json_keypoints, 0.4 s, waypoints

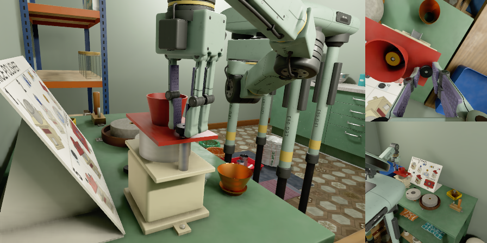R 740 308 1042, 0 0 -100, -25 97 0, 28. Base. Camera 965 590 1135, -60 -76 -26, -79 61 5
{"arm": {"points": [740.0, 308.4, 1161.6, 745.7, 285.3, 1041.5, 733.8, 331.5, 1041.6]}, "base": [0.0, 0.0, 0.000]}

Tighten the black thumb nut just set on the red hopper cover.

{"arm": {"points": [740.3, 309.3, 1162.1, 747.8, 281.5, 1042.0, 732.1, 337.2, 1042.1]}, "base": [0.1, 0.0, 0.000]}
